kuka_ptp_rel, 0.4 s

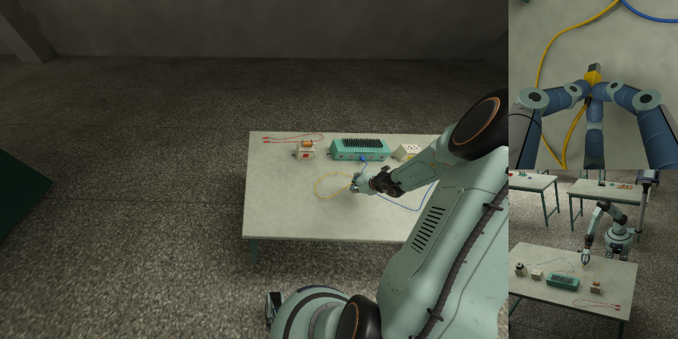R joints 33 37 116 115 19 23, 493 -254 74, 54 -5 -84, -82 -25 -51, 5, tips 0 -11 146, 6 3 144, -11 8 146. Torso joints 309. Base. Camera 45 211 736, 62 1 -78, 1 -100 0

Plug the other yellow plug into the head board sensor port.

PTP_REL {A1 4.76, A2 7.97, A3 -8.40, A4 -8.50, A5 17.92, A6 0.26}
GRIP(0.0)
